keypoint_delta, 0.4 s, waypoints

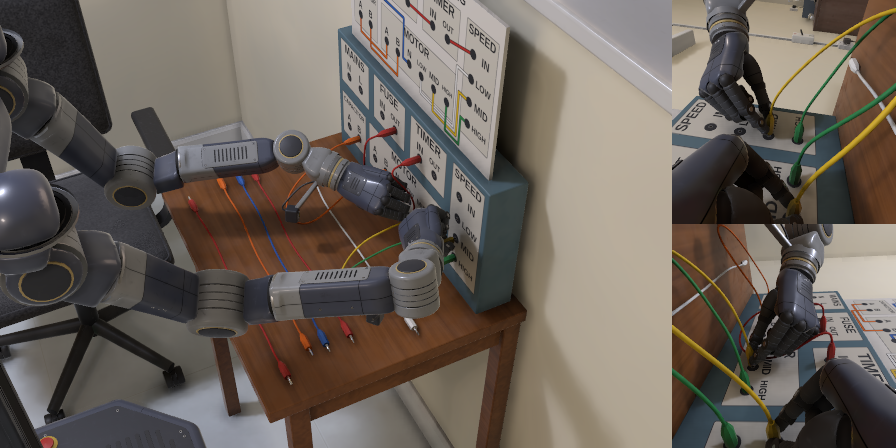R 144 1000 1013, 61 60 51, -46 -26 85, 0, tips 15 36 125, 16 56 126, 6 45 62, -10 43 56, -22 42 51. L 93 1046 1121, 79 60 9, -40 41 82, 1, tips 16 -35 125, 16 -56 126, 7 -45 62, -10 -43 56, -22 -42 51. Base. Camera 1120, -2 69 73, 100 3 0

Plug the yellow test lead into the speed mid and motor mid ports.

R507501504499498504503500497t502523491i505477490m500500500r500500500l501500501 L507501504503497497499501505t502478492i504521490m500500500r500501500l501501501
